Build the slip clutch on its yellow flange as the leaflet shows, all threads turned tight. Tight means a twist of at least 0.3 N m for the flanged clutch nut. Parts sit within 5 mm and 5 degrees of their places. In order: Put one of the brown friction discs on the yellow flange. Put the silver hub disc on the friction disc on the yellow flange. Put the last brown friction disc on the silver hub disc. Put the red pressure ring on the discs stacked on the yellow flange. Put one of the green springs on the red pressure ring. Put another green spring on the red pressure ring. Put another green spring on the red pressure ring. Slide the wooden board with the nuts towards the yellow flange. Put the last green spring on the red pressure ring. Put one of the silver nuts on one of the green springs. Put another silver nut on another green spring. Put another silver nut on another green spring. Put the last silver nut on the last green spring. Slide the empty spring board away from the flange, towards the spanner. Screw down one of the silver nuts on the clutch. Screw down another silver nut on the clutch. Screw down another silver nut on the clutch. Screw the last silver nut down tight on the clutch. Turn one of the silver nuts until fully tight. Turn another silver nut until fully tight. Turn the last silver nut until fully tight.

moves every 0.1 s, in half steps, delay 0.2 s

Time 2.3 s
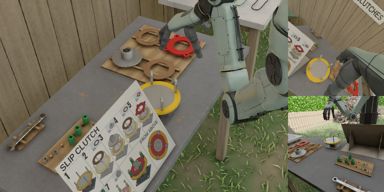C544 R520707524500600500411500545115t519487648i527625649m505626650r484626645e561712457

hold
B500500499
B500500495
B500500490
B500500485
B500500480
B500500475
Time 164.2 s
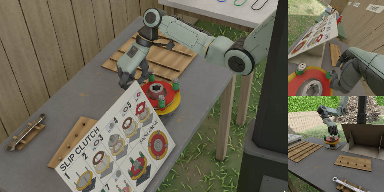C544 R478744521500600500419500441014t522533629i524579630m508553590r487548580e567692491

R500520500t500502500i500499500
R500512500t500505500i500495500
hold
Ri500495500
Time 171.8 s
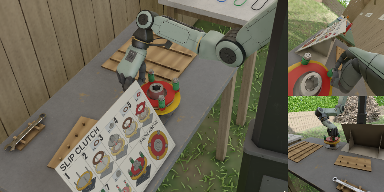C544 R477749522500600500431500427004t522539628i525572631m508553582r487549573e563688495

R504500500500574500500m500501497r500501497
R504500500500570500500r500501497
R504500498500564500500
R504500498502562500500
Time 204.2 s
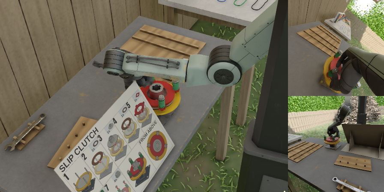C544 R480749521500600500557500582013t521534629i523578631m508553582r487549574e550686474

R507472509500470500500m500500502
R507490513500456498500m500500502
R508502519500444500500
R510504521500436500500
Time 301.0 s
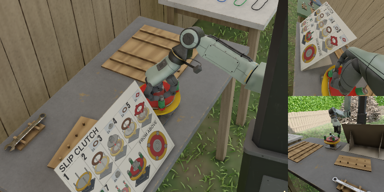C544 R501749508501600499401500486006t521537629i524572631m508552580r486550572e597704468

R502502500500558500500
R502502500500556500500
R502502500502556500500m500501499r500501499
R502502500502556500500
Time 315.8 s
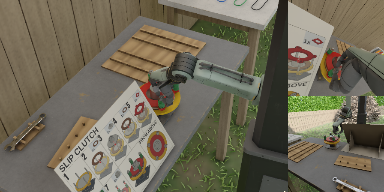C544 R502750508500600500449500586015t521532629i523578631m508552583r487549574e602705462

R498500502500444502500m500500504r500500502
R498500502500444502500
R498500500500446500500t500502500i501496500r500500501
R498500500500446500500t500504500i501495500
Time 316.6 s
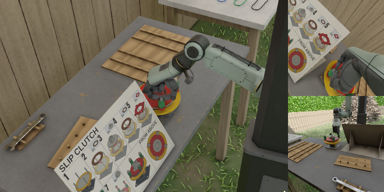C544 R501750508500600500401500516008t522536629i524574631m508552589r487548580e605705462

R498500500500434500500t500503498i500496498m500500499r500500499
R500500500500440498500t501511495i501493495m500500496r500500497
R500500498500448498500t501516493i502488492r500500496
Ri503487492m500500496
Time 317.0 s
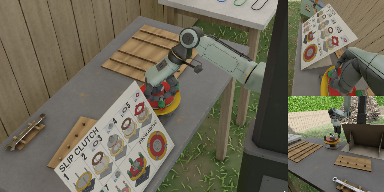C544 R500749508499600500405499469007t523535629i524571631m508552589r487548579e597704469

R500500498498502500500t501516493i503485492m500500496r500500497
R502500500498530500500m500500496r500500497
R502500500500556498500t501515494i502486493m500500496r500500497
R502500500500568498500t502516493i503485491m500500496r500501497
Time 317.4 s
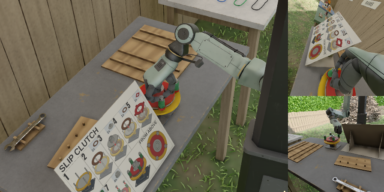C544 R500749508500600499409499458007t522536629i524571631m508553583r487549575e592703473

R502500500500566500500m500500496r500501497
R502500500502562502500m500500497r500501497
R502500500502560502500m500501497r500501497
R502500500500558500500
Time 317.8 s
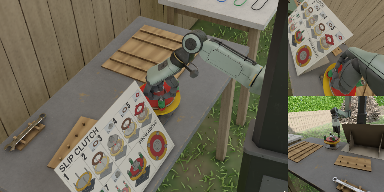C544 R501749508500600499400500504006t521537629i525571631m508553578r487549571e601705465

R502500498500556500500
R502500498502556500500r500502499
R502500498502556500500
R502500498500558500500
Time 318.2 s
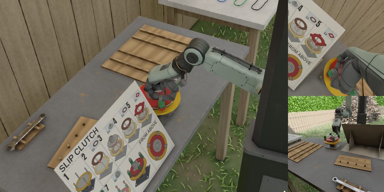C544 R501749508500600499411500546007t521537629i525571632m508554576r487550569e606705461

R502500498500558500500
R502500498502558500500
R502500496502560500500
R500502496500566500500
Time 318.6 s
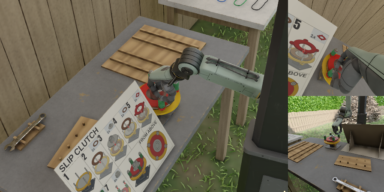C544 R502749508500600499439500579007t522537629i525571632m508554576r487552568e606705461

R500502496500570500500
R500500496500570498500t502511495i501489494
R500500496500562498500t501503499i500497499
R498500496502548498500t500499500i501500500
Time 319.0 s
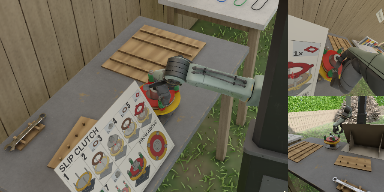C544 R503750508499600500485500599007t522537629i525572632m508554576r487552568e597705463

R500500498502526500500i501501500
R500500498500508500500t500498500i500501500
R500500500t500498500i499502500
Rt500496500i499504500
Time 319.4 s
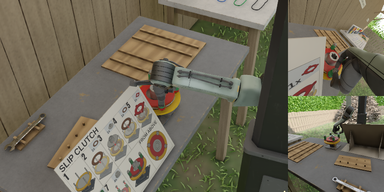C544 R503750507499600501514499599008t521536629i525572632m508554576r487552568e587703463

Ri499506499m500499504r500498504
Rt501499500m500500507r500499506
R500500500500494500500t501502500i499502499m500500507r500499506
R500500500500486500500m500500507r500499506
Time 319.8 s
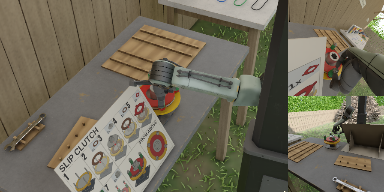C544 R502750507500600500514500599014t521532629i524577631m508553578r487551570e587703464

R500500500500468500500m500499506r500498505
R500500502500442500500m500499505r500498505
R500500504500426500500
R500498502500428502500m500500502
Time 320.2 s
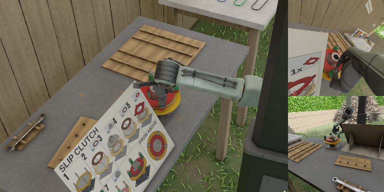C544 R502750507500600500495500600012t522534629i523579631m508552587r487549577e590704463

R500498500500434502500
R498500500500438502500
R498502502500440502500t500501500i500498500
R498500502500442502500t500504500i501495500
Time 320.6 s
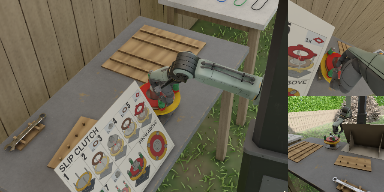C544 R502750508501600500445500583012t522535629i523579631m508552589r487548579e603705462

R498500500500444502500i501495500
R498498500500446502500t500499499i501495500
R498500502498448500500t500498499i500495500
R498500502498450500500i500495500
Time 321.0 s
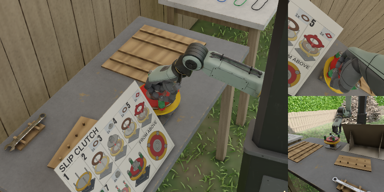C544 R502750508500600500414500552007t522537630i524574631m508552590r487548579e607705461

R498500500500462500500i500499500
R500500498500490500500t501504499i501496498m500500499r500500499
R502500498500518500500t501510496i502492495m500500496r500500497
R504500498500538500500t502515494i503487492r500500496
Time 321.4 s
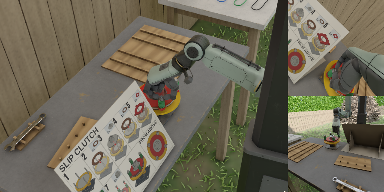C544 R501750508500600500403500523008t522535629i524570631m508552590r487548579e605705462

R504500500500550500500t501514494i502486492m500500496
R504500500500556500500i502485492m500500496r500500497
R504500498500558500500t502513495m500500496r500500497
R504500498500558500500m500500496r500500497
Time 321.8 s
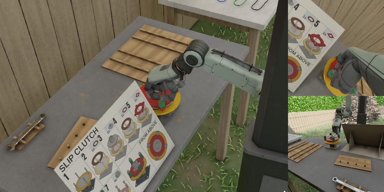C544 R501750508500600500414500551004t522538628i524571631m508552585r487548576e607705461

R504502498500558500500i503485491m500500496r500501497
R502502498500558498500m500500496r500501497
R502502498500560498500
R502502496500566498500m500501497r500501497
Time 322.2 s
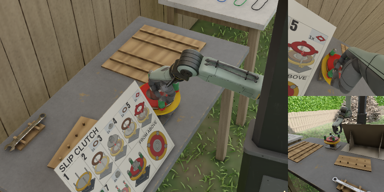C544 R502749508499600500444500583004t521538628i524571631m508552580r487549572e606705461

R502502496500572498500
R502502496500568498500t501506498i501492496m500500499r500500499
R502502496500556498500t499500500i500499500m500499502r500499502
R500502496500532498500t500499500i500501500m500499502
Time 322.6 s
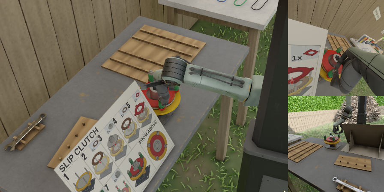C544 R502749508499600500491500600005t521538628i524571631m508553576r487550569e595704463

R500502498500502498500
R500502500500472500500t501499500i500501500
R500500502500444500500t501498500i500501500
R500500502500428500500t500494500i499505499
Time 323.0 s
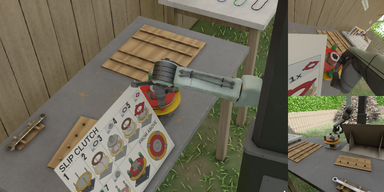C544 R502750507500600500505500600006t521537628i524572632m508552578r487549571e589703463

R498500502500430500500t500494501i499506499m500500505r500499504
R498498502500436502500t500497501m500500507r500499506
R498498502500438502500t501501501i500502500m500500507r500499507
R498500502500440502500t501503500m500500506r500500505
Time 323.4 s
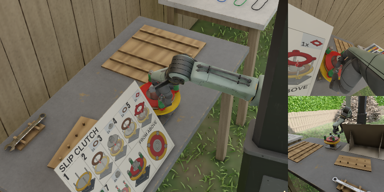C544 R502750508501600500456500590014t521532628i523577631m508552581r487548573e600705462

R498498502500444502500m500500504
R498498500500444502500m499500503
R498500500500444502500i500499500r500500501
R498500502500446500500t500503500i501495500
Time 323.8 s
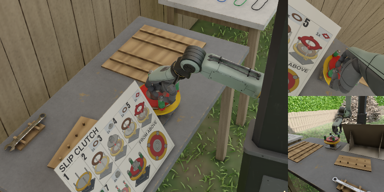C544 R502750508500600500421500562012t522534629i523579631m508552588r487548579e607705461

R498500500498446500500t500504500
R498500500498446500500i501495500
R498500500500444500500t500498500i500495500
R498500500500440500500i500495500
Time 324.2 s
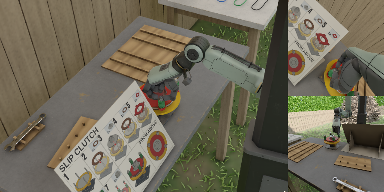C544 R501750508500600500403500524008t523536629i524574631m507552589r487548580e605705462

R496500500500436500500i500494500
R498502500500434498500t500505498i501495497m500501499r500500499
R500500498498442498500t501511496i502491494m501500497r500500497
R502500498498454500500t501516493i503487491m501500496r500500496
